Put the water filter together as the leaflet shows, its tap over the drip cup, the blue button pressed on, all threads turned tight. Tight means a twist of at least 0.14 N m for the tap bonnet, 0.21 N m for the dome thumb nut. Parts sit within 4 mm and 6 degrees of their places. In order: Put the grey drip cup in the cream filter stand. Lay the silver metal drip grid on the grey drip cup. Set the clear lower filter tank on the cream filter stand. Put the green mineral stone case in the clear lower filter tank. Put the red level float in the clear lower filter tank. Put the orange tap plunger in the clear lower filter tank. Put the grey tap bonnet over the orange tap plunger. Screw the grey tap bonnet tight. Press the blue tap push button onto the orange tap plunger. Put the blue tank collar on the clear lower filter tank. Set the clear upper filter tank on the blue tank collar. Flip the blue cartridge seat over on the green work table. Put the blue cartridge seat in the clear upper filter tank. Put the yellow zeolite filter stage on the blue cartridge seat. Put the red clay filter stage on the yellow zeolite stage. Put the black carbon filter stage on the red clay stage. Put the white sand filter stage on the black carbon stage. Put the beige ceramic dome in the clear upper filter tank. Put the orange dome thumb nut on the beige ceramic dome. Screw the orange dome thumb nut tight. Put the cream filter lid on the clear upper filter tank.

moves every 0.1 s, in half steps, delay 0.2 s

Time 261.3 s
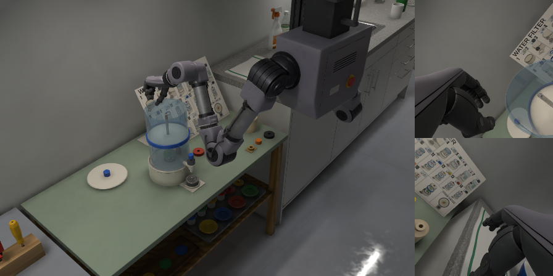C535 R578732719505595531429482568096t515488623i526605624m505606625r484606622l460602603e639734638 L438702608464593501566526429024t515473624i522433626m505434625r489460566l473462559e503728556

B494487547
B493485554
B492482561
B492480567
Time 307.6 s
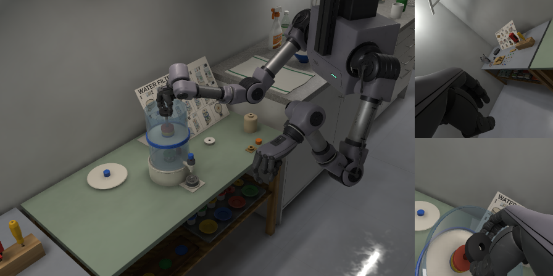C535 R446727630499600495444503583048t515516624i523579625m505578625r488543556l472540551e535705630 L534702489485593467591526533024t515473624i522433626m505434625r489460566l473462559e608728528

R502574501
R500558500
R498532499
R500512500
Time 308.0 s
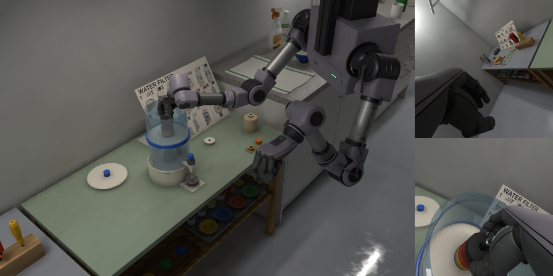C535 R446739630500600495444503583048t515516624i523579625m505578625r488543556l472540551e537708632 L534702489485593467591526533024t515473624i522433626m505434625r489460566l473462559e608728528

hold
hold
Rt501512499i500494500m500494499
R500500500t499500500i500499500m500499500
Rt500499500i500501500m500501500
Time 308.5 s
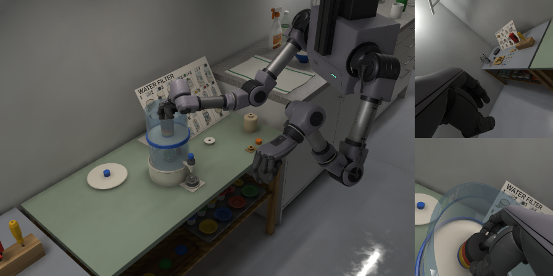C535 R446743630499600496444503583048t515516624i523579625m505578625r488543556l472540551e538709632 L534702489485593467591526533024t515473624i522433626m505434625r489460566l473462559e608728528

R500498500
R500494500t501500500i500501500m500501500
R500486500i500501500m500501500
R500458500t500496500i500505500m500505500
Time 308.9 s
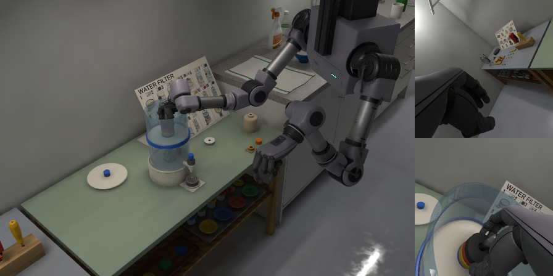C535 R446742630499600495444503583052t515513625i524580625m505579625r488543556l472540551e538709632 L534702489485593467591526533024t515473624i522433626m505434625r489460566l473462559e608728528

R500428500t500491499i501508500m500508500r500498505l500499504
R498410499t499490500i501510500m500511500r500497506
R500412500t500490500i501510500m500510500r500498508l500499505
R502428505498498499500i500505500m500506500l500499504
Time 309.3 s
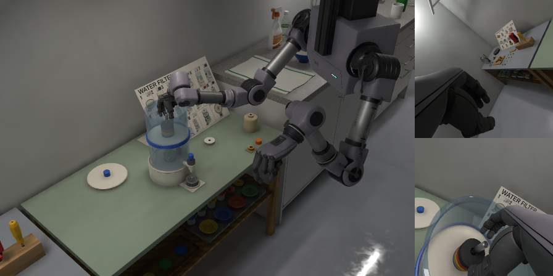C535 R446732630499600495444503583064t516508624i524587625m505586625r488542558l473539553e537708631 L534702489485593467591526533024t515473624i522433626m505434625r489460566l473462559e608728528

R508446515498496499500r500500504l500499504
R525462548496486500500
R545470580496478500500
R564486601496476503500t500501500
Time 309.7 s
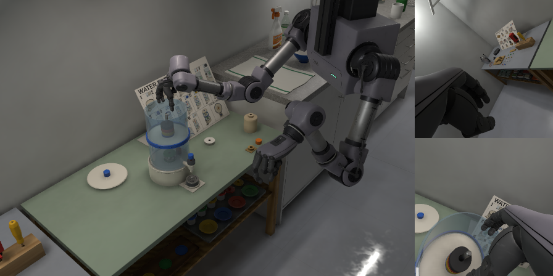C535 R447718632499600494442504582079t515500624i525593625m505593625r489540565l473538559e534704630 L534702489485593467591526533024t515473624i522433626m505434625r489460566l473462559e608728528

R571502600502478505500
R573534592505488507500
R566560582506500505500
R557586573507510504500
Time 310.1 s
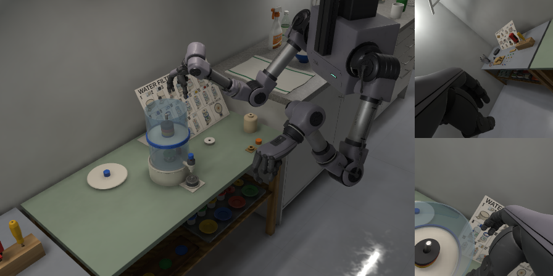C535 R460716651497600493430503571078t515500624i525593625m505593625r489540566l473538559e541716644 L534702489485593467591526533024t515473624i522433626m505434625r489460566l473462559e608728528

R548602566507514504500
R541610556506514501500
R540616554506512496500
R539616553507508495500
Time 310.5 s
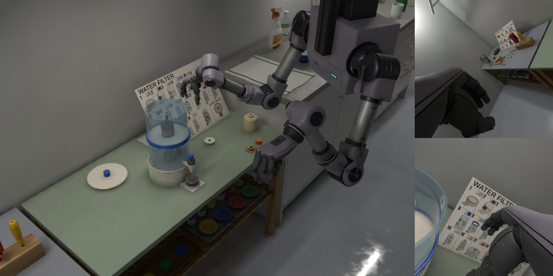C535 R471735666494600498434498575078t516500624i525593625m505593625r489540566l473538559e557729659 L534702489485593467591526533024t515473624i522433626m505434625r489460566l473462559e608728528

R538614550505506494500
R538616546504504493500
R538620546501504494500
R537618543499506497500
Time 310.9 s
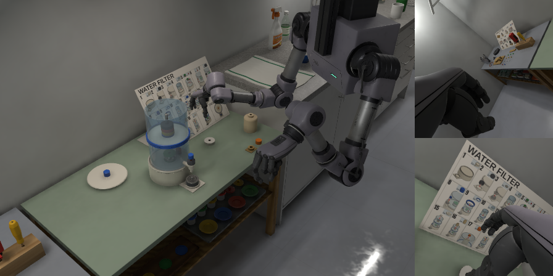C535 R480759677498600502439497579078t516500624i525593625m505593625r489540566l473538559e572734670 L534702489485593467591526533024t515473624i522433626m505434625r489460566l473462559e608728528

R535618542496506498500
R530614535496506500500
R522606527497506501500
R513586515
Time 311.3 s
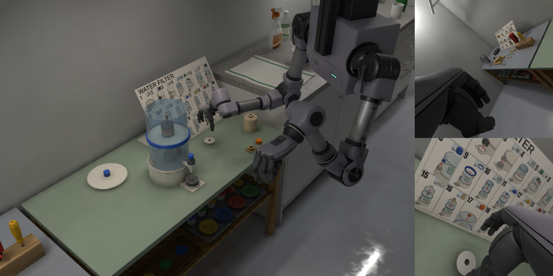C535 R487783685501600501442500581078t516500624i525593625m505593625r489540566l473538559e582735678 L534702489485593467591526533024t515473624i522433626m505434625r489460566l473462559e608728528

R505558507
R501530503
hold
hold
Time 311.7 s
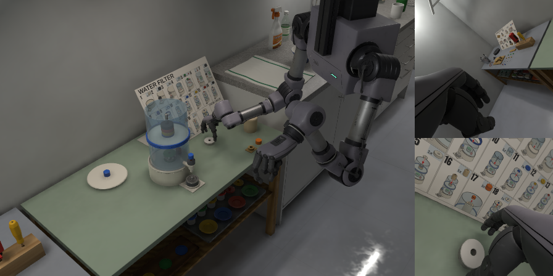C535 R490799688500600500443500582078t516500624i525593625m505593625r489540566l473538559e584735679 L534702489485593467591526533024t515473624i522433626m505434625r489460566l473462559e608728528

R500498500500502500500
R500500500
hold
R500502500t499502500i500499500m500498500
R498516499t499505500i500495500m500495500
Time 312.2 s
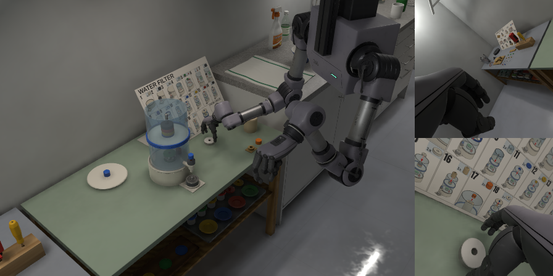C535 R490800689500600500444500583078t516500624i525593625m505593625r489540566l473538559e584735679 L534702489485593467591526533024t515473624i522433626m505434625r489460566l473462559e608728528

R498530499t500509500i499492500m500491500
R498534499t500511500i499490500m500489500
R500528500t500510500i499490500m500494500
R500516500t501513499m500494499r500500499l500500499
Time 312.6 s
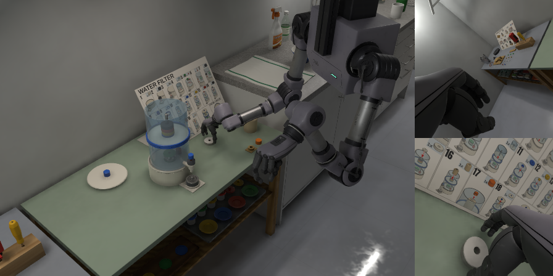C535 R490803688500600500444500583069t515505624i524589625m505588625r489540566l473538559e583735678 L534702489485593467591526533024t515473624i522433626m505434625r489460566l473462559e608728528

R500506500t500499500i500499500m500499500r500500501l500500501
Rt500499500i500499500
Rt501516498i499489499m500492499r500500499l500500499
Rt502533492i499482497m500484496r500500497l500500497
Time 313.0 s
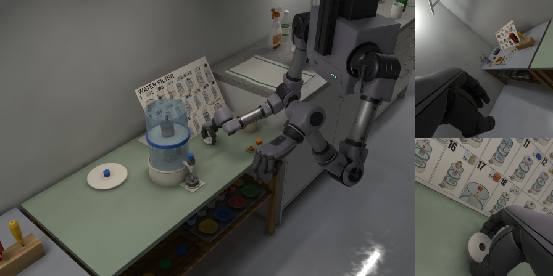C535 R489807688500600500444500583052t515514624i524581626m505581625r489540566l473538559e582735677 L534702489485593467591526533024t515473624i522433626m505434625r489460566l473462559e608728528

Rt503537489i498481496m500483495
Rt503528493i499485497m500488497r500500497l500500498
Rt503521496i499487498m500489498r500500497l500500498
R500492500i499486498l500500498
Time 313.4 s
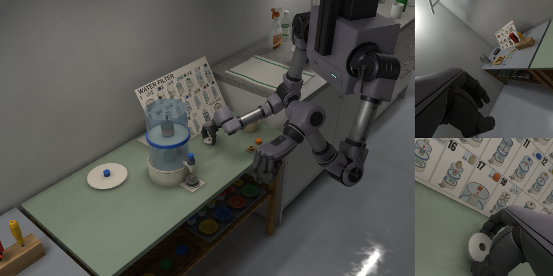C535 R489807688500600500444500583047t514517624i523579625m505578625r489540563l473538557e582735677 L534702489485593467591526533024t515473624i522433626m505434625r489460566l473462559e608728528

R497458496t504532492i498481497m500484496r500500497l500500498
R494418490499500502500t504534491i498480497l500500498
R486390479498500504500t504536489i498479496m500482495r500501497l500501498
R479378470499500506500l500501498
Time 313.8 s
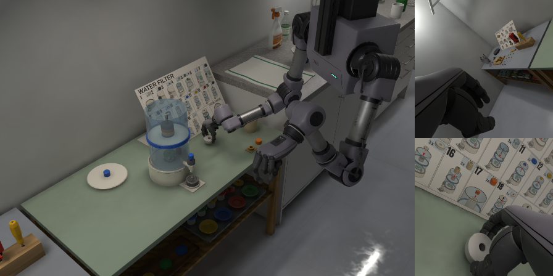C535 R489801688500600500444500583047t515516624i523579625m505578625r489540560l473538555e582735677 L534702489485593467591526533024t515473624i522433626m505434625r489460566l473462559e608728528

R470372462499502506500
R464372460502504505500r500501498l500501498
R460376460504504504500
R457376461505502503500
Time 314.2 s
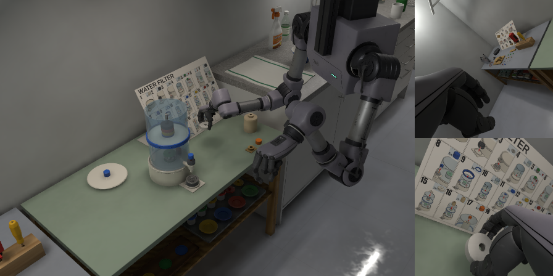C535 R484776682495600499445498583047t515516624i523579626m505578625r488541558l473539552e582735677 L534702489485593467591526533024t515473624i522433626m505434625r489460566l473462559e608728528

R455380460506502501500
R453378461507500499500
R453380456507500499500
R453378454506500496500
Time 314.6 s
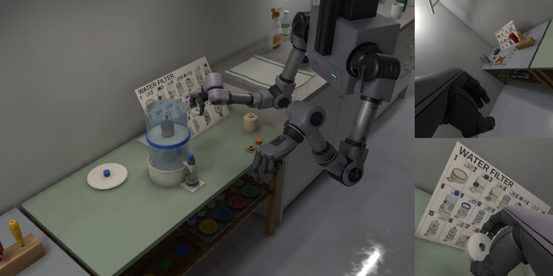C535 R476751674494600504447493584047t515516624i523579626m505578625r488542556l472539551e569734667 L534702489485593467591526533024t515473624i522433626m505434625r489460566l473462559e608728528

R454384453504500497500
R454388448500498500500
R451398437496498503500
R446418424492498503500
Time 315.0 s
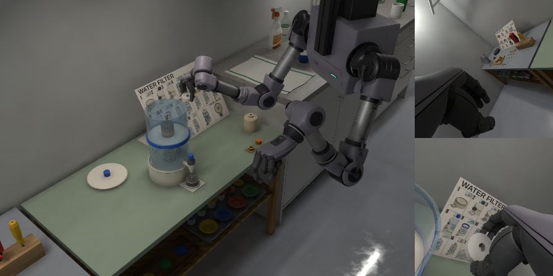C535 R466727665495600507446491584047t515516624i523579626m505578625r488542556l472539551e552726654 L534702489485593467591526533024t515473624i522433626m505434625r489460566l473462559e608728529

R440452410491498500500
R436482399490498497500
R443508398492498494500
R456524404494498495500
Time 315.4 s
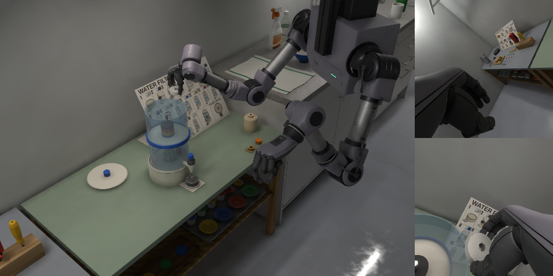C535 R454712648495600502445495583047t515516624i523579626m505578625r488542556l472539551e538713640 L534702489485593467591526533024t515473624i522433626m505434625r489460566l473462559e608728529

R474534431496498496500
R486540455
R494546481
R496548494
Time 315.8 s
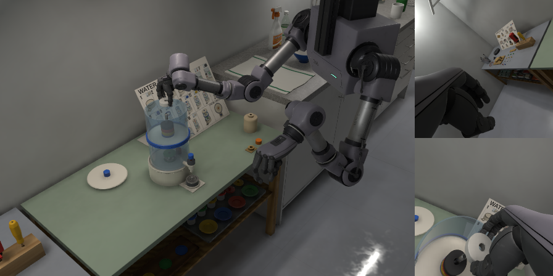C535 R447717631499600498444501583047t515516624i523579626m505578625r488542556l472539551e533703630 L534702489485593467591526533024t515473624i522433626m505434625r489460566l473462559e608728529

R500532500
hold
R500500500
hold
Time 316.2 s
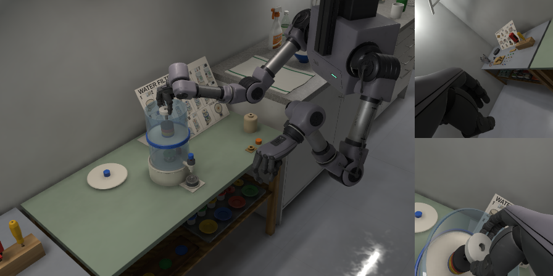C535 R446724629499600498444501583047t515516624i523579626m505578625r488542556l472539551e535704629 L534702489485593467591526533024t515473624i522433626m505434625r489460566l473462559e608728528

R500502500
R500508500
R501514503
R501516503
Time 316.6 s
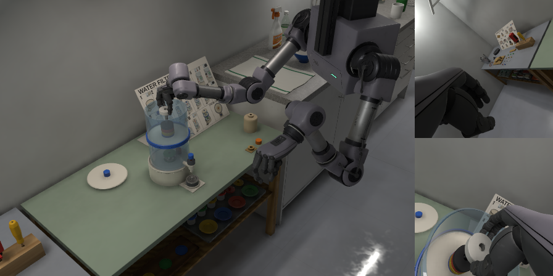C535 R446725629498600498444501583047t515516624i523579626m505578625r488542556l472539551e535704629 L534702489485593467591526533024t515473624i522433626m505434625r489460566l473462559e608728528

R502518501499500502500
R500532500
R500548500
R500552500
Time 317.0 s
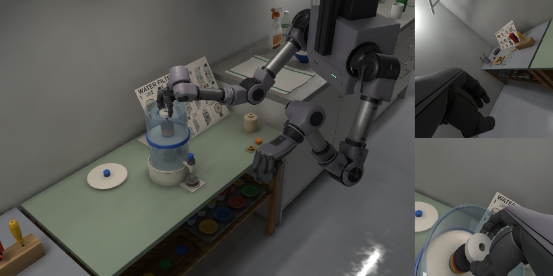C535 R446728630498600498444501583047t515516624i523579626m505578625r488542556l472539551e536706630 L534702489485593467591526533024t515473624i522433626m505434625r489460566l473462559e608728528

R500546500
R500528500
hold
hold
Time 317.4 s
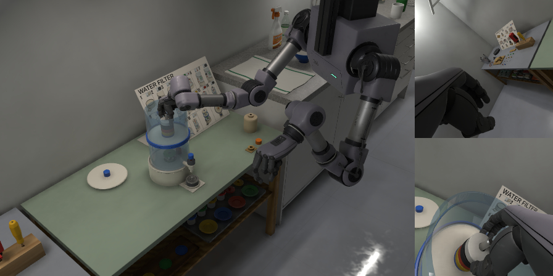C535 R446738630498600498444501583047t515516624i523579626m505578625r488542556l472539551e538708631 L534702489485593467591526533024t515473624i522433626m505434625r489460566l473462559e608728528

hold
Rt502519496i499489498m500491498
Rt500499500i500499500m500499500
Ri500501500m500501500
R500498500
R500494500t500501500i500501500m500501500
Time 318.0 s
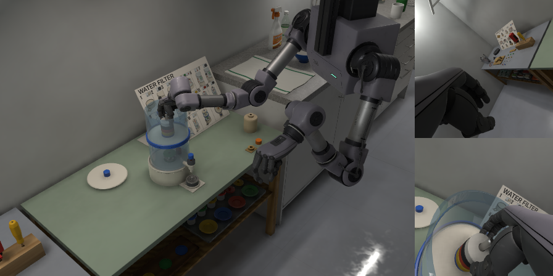C535 R446739630498600498444501583050t514514624i523579626m505578625r488542556l472539551e538709631 L534702489485593467591526533024t515473624i522433626m505434625r489460566l473462559e608728528

R500486500i500501500m500501500
R500462500t500496500i500505500m500505500
R498436499t501492500i501508500m500510500r500499505l500499504
R498422499t501490500i501510500m500511500r500498506l501498505
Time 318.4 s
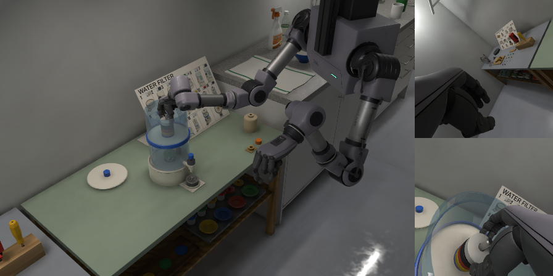C535 R446737630498600498444501583052t514513624i524581626m505580625r488542556l472539551e538709631 L534702489485593467591526533024t515473624i522433626m505434625r489460566l473462559e608728528

R502422501t501490500i501510500m500511500r500499508l500499506
R510436512498498499500t500491500i501510500m500510500r500499505l500499505
R519452525498494499500t500490500i501510500m500510500r500500504
R543468553499490502500t500491500i501508500m500509500
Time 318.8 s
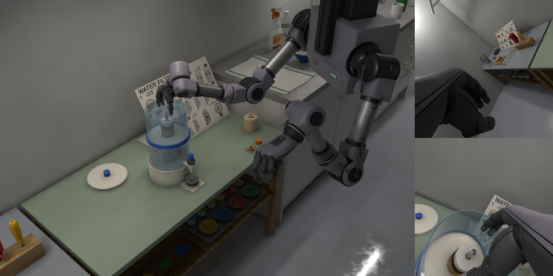C535 R446721630497600497444501583076t515502624i525593626m505593625r489540563l473538557e535705629 L534702489485593467591526533024t515473624i522433626m505434625r489460566l473462559e608728528

R569478577498486504500t500495500m500504500
R589496591500488504500i500499500
R592512588502490505500i500499500m500499500
R592530584503494504500
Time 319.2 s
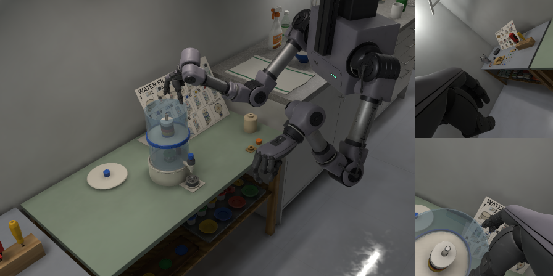C535 R457715642496600495438501578095t515492624i526601626m505602625r489540566l473537559e539711634 L534702489485593467591526533024t515473624i522433626m505434625r489460566l473462559e608728528

R593544582505498503500
R588554579505502503500
R585560576505504503500
R583564575506506501500
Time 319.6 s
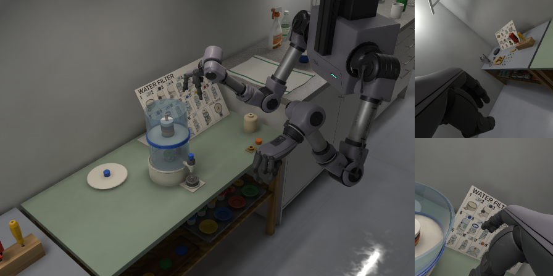C535 R476721659492600498435497576092t515493624i525597627m505602625r489540566l473537559e554726647 L534702489485593467591526533024t515473624i522433626m505434625r489460566l473462559e608728528

R582566572507506499500
R581566571505506498500
R582566574504506496500
R583564575504504493500
